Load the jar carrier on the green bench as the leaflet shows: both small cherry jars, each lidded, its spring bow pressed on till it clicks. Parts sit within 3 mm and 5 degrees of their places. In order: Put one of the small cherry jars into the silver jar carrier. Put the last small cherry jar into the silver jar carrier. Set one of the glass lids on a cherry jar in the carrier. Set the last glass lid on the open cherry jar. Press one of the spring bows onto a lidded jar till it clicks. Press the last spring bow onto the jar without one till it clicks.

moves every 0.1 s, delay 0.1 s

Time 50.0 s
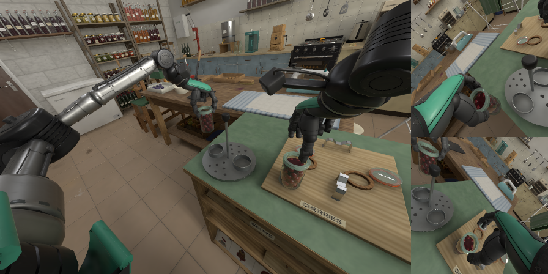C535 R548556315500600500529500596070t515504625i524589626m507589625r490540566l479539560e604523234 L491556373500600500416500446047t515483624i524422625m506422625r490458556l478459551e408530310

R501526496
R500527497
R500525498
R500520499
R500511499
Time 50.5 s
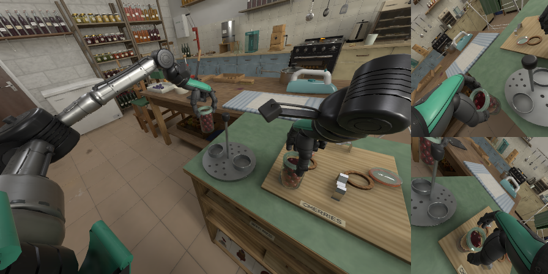C535 R549568314500600500529500596070t515504625i524589626m507589625r490540566l479539560e606528233 L491556373500600500416500446047t515483624i524422625m506422625r490458556l478459551e408530310

Lt501469492m500517496r500499499l500499499
R500500499
hold
hold
hold
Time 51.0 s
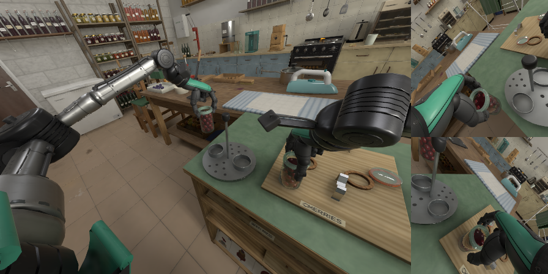C535 R549571314500600500529500596070t515504625i524589626m507589625r490540566l479539560e606529233 L491556373500600500416500446047t515483624i524422625m506422626r490457555l478458551e408530310

Rt500504500i500496500m500495500
R499498500
Ri500496500m500495500
Rt500504500i500496500m500495500
Ri500496500m500495500
Rt500503500i500496500m500495500
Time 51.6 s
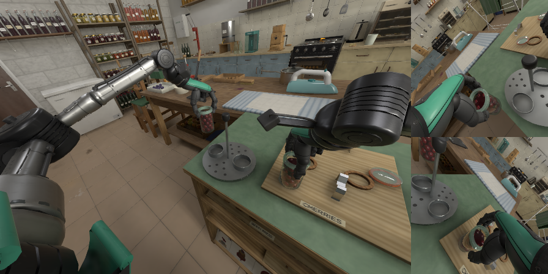C535 R549571314500600500529500596059t515509625i524584626m506583625r490540566l479539560e606529233 L491556373500600500416500446047t515483624i524422625m506422626r490457555l478458551e408530310

Rt500504500i500495500m500495500
Ri500495500m500499500
Rt500504500i500495500
Rt500504500i500495500m500501500
Rt500499500i500499500
R500498499t500510499i499494499m500493499r500500499l500500499
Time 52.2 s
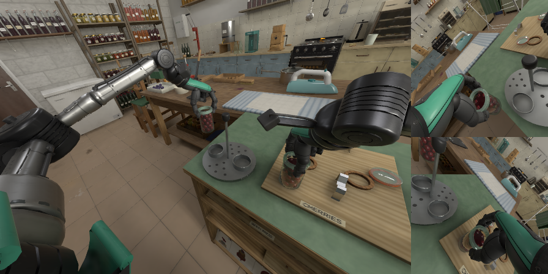C535 R549571314500600500529500596050t515514625i524578626m506580626r490540566l479539560e606529233 L491556373500600500416500446047t515483624i524422625m506422626r490457555l478458551e408530310

R499490500t501522496i499488498m499488497r500500497l500500497
R496482502t502532492i498483497m499484496l501500497
R485477511500502500500r500500497
R474479519500503500500t503532491i498482496m500483495r500500497l501501498
R464484527500504500500t503531492r500500497l501500498
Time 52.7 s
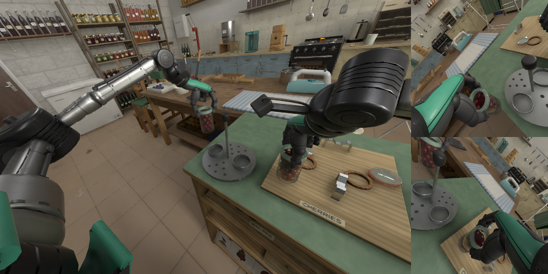C535 R545564317499600500531500595046t515516624i524577626m506578625r490540563l479539557e603527236 L491556373500600500416500446047t515483624i524422625m506422626r490457555l478458551e408530310

R460489530500505499500r500500497l500500498
R460492529500505499500t502531492r500500497l500500498
R465493525501504500500
R474495519501503500500r500501497l500501498
R482496513501502500500
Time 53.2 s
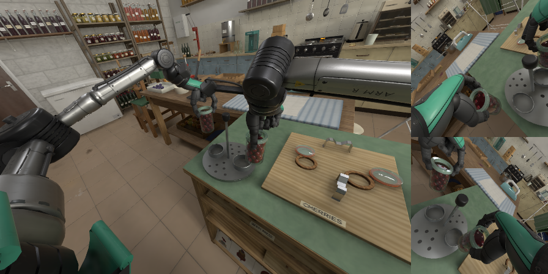C536 R526560331500600499537501593046t515516624i524576625m506578625r491540559l479540554e585522253 L491556373500600500416500446047t515483624i524422625m506422626r490457555l478458551e408530310

R490497506
R497498502501501500500r499501499l500501499
hold
R500498499
R499499499r500501499l500501499
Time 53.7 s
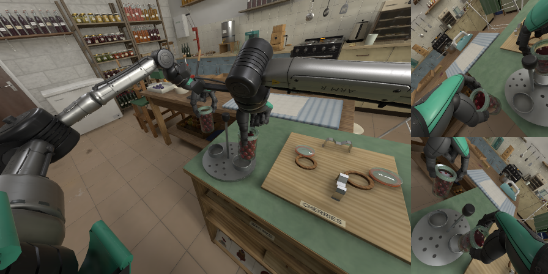C535 R522560333500600500539500592046t515516624i524576625m506578625r490541557l478541552e579521256 L491556373500600500416500446047t515483624i524422625m506422626r490457555l478458551e408530310

R494506501
R490515502501500499500
R491518502
R495517501
R499516499
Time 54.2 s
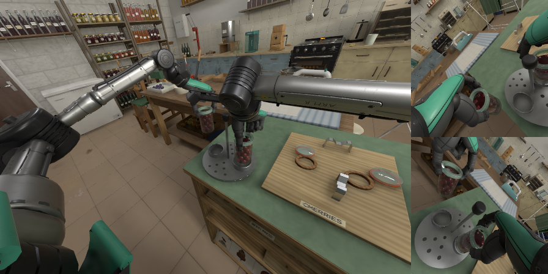C536 R520566334501600500539499592046t515516624i524576625m506578625r490542556l478542551e577523258 L491556373500600500416500446047t515483624i524422625m506422626r490457555l478458551e408530310

R500514498
R500508499
hold
hold
hold
R500501499t501524495i499487498m500487497r500501500
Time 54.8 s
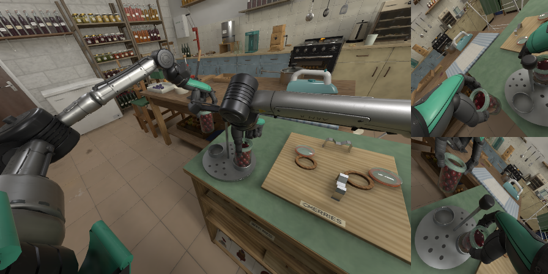C535 R519570334501600501539499592046t515516624i524576625m506578625r490542556l478542551e577525258 L491556373500600500416500446047t515483624i524422625m506422626r490457555l478458551e408530310

Rt500508499i500495499m500496499 Lt503469492m500517495
Rt500499500i500501500m500501500r500499500
Rt500499500m500501500r500499500
Rt500499500i499502500m500502500
Rt500498500i500502500m500502500
Rt500494500i500506500m500505500r500500501l500499501
Rt500490500i500511500m500510500r500499504
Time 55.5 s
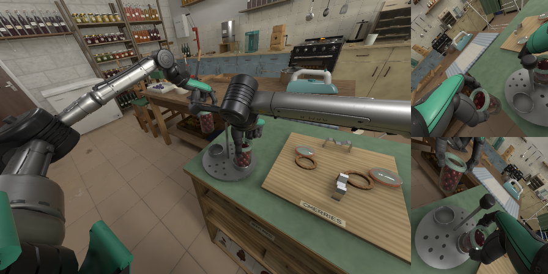C535 R519571334501600500539499592052t515513624i524579625m506581625r490542556l478542551e577525258 L491556373500600500416500446047t515483624i524422625m506422625r490457555l478458551e408530310

Rt500492500i500509500m500508500l500499504
Rm500504500r500499507l501498506
R500497500t500499500i500501500
R500487500r500500504l500500503
R499475500r500500502l500500502
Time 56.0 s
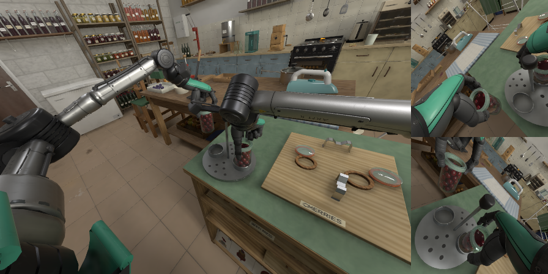C535 R519570334501600500539499592070t515504624i524589625m506589625r490540564l479540557e577525258 L491556373500600500416500446047t515483624i524422625m506422625r490457555l478458551e408530310

R499463499r500500502
R499455500500500499500
R498449502500501499500e488471497
R495446505500503500500l501499501e479459495 L500499498e500500500
R489445509500506500500e467452493 L502501490501501500500e495500498
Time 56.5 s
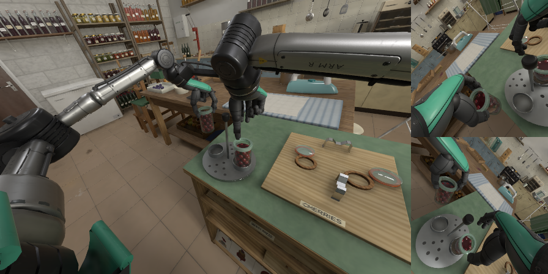C535 R519549335501600500540499592070t515504624i524589625m506589625r490540566l478540559e574516257 L491556373500600500416500446047t515483624i524422625m506422625r490457555l478458551e408530310

R486445513500508500500e456459495 L505503480
R485444514501509500500 L508504470
R491447512501510500500e449479499 L509504465
R512462503500512500500e474483493 L508505468
R535478494501513500500 L506503476
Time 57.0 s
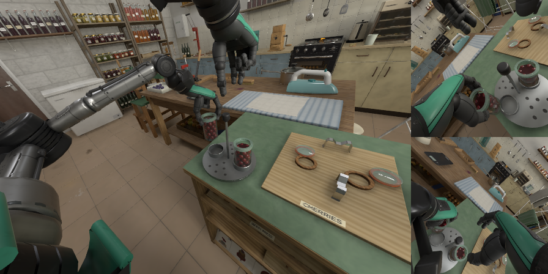C535 R513522341501600500553500585070t515504624i524589625m506589625r490540566l479539560e552498255 L495559360500600501415500447047t515484624i524422625m506422625r490457555l478458551e405531307

R551495487501512500500 L505501487
R556507483500510500500
R555512482500509500500
R554512482500509500500
R553512482499509500500
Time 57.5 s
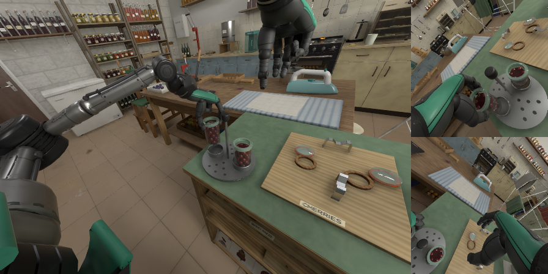C535 R538523334501600501569499573070t515504624i524589625m506589625r490540566l479539560e567494249 L496560356500600500415500447047t515484624i524422625m506422625r490457555l478458551e403531306

R554512482499509500500
R554512482499509500500
R554512482500509500500
R554512482500509500500
R554511482499509500500
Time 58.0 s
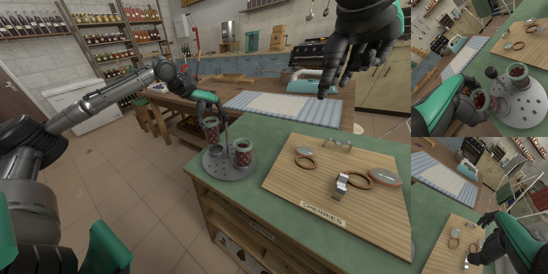C535 R566529326500600501579499561070t515504624i524589625m506589625r490540566l479539560e587497238 L496560356500600500415500447047t515484624i524422625m506422625r490457555l478458551e403531306

R554511482499509500500
R554512482500509500500e522506476
R554512482500509499500
R553511481500509499500
R553511482500509500500
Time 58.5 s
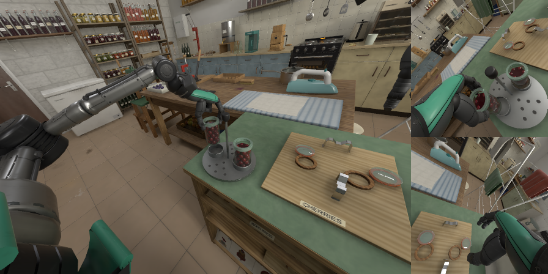C535 R594535317501600500588499547070t515504624i524589625m506589625r490540566l479539560e600501226 L496560356500600500415500447047t515484624i524422625m506422625r490457555l478458551e403531306

R554512482500509500500
R554512482499509500500
R554512482499510500500
R554512482500510500500
R553511482500509499500
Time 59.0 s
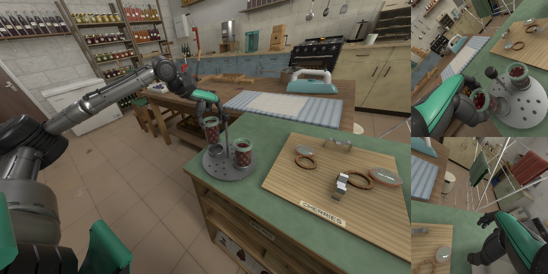C535 R622541308500600500595500532070t515504624i524589625m506589625r490540566l479539560e608507217 L496560356500600500415500447047t515484624i524422625m506422625r490457555l478458551e403531306

R550511483500508499500
R545509484500507499500
R535508487500506500500
R525506491500505500500
R513502495
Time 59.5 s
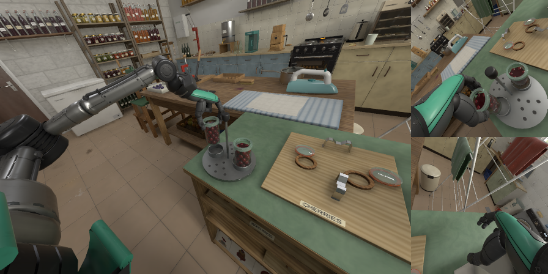C535 R644547301500600499598501520070t515504624i524589625m506589625r490540566l479539560e611512212 L496560356500600500415500447047t515484624i524422625m506422625r490457555l478458551e403531306

R504500498
R500499500
hold
L500500499
L502505495
L503510492
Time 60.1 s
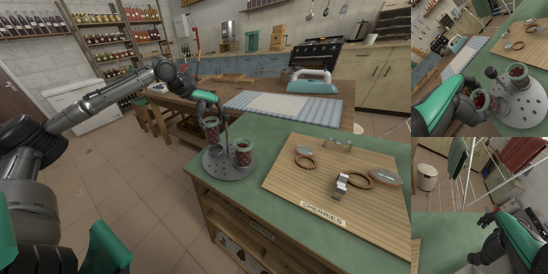C535 R647547301500600499598500518070t515504624i524589625m506589625r490540566l479539560e612512212 L496560356500600500415500447047t515484624i524422625m506422625r490457555l478458551e403531306

L503514491501500500500
L502515493
L501514496
L500512498
L500511500
